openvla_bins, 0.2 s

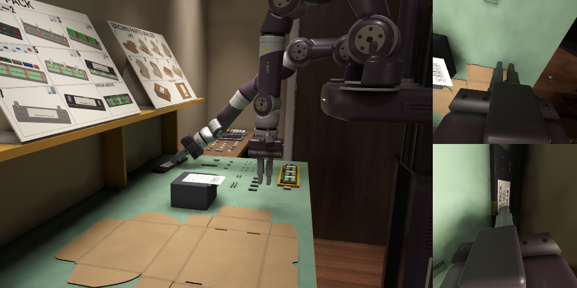R -177 66 1393, -81 58 11, -59 -79 -19, 0. L 142 105 986, 0 98 20, 97 5 -23, 13. Base. Camera 384, 1 -98 -21

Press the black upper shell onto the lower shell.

128 131 117 128 128 128 0 128 128 128 128 128 128 35 128 128 128
